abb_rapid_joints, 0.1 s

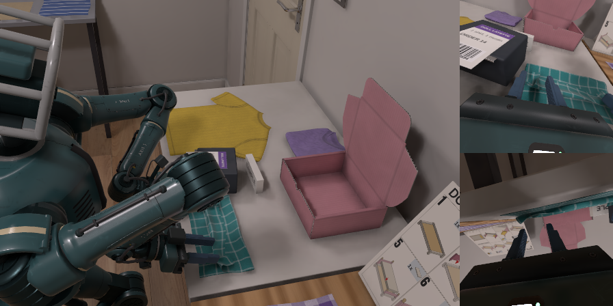R joints 113 -7 -140 140 -148 105 -19, 383 -75 42, 94 -1 -34, 1 100 -1, 41. L joints 78 30 -116 142 -5 -112 112, 394 102 43, 94 1 -35, 1 -100 1, 39. Torso joints 252. Base. Camera 249 -710 830, 20 76 -61, 97 -23 3
T_ROB_R: MoveAbsJ [112.6,-6.9,-140.4,139.8,-148.2,105.2,-19.4], vmax, fine, tool0;
T_ROB_R: g_MoveTo 40.6;
T_ROB_L: MoveAbsJ [78.3,29.8,-116.4,141.8,-4.8,-111.5,111.6], vmax, fine, tool0;
T_ROB_L: g_MoveTo 39.3;
Set_torso [252.2];
Set_base [0.0,0.0,0.0];

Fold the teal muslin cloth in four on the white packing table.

T_ROB_R: MoveAbsJ [118.3,-0.9,-136.6,140.5,-144.7,94.6,-25.8], vmax, fine, tool0;
T_ROB_R: g_MoveTo 43.1;
T_ROB_L: MoveAbsJ [80.3,32.4,-108.8,142.6,7.0,-106.7,108.6], vmax, fine, tool0;
T_ROB_L: g_MoveTo 41.3;
